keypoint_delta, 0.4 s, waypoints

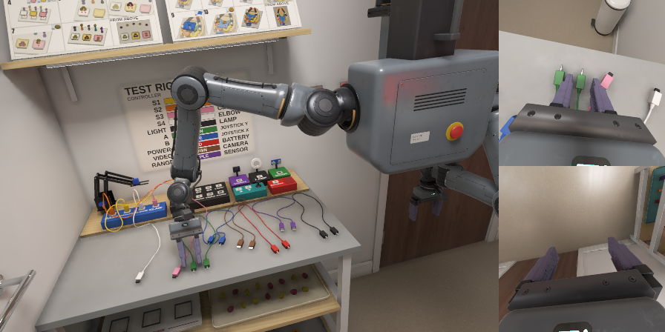R 633 740 1003, 0 100 0, -98 0 -19, 94. L -237 611 692, 14 79 -60, -97 0 -22, 35. Base. Camera 1431, -4 41 91, 99 10 0

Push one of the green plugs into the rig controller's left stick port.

R500500500 L500503500535501508467501493 B500500500
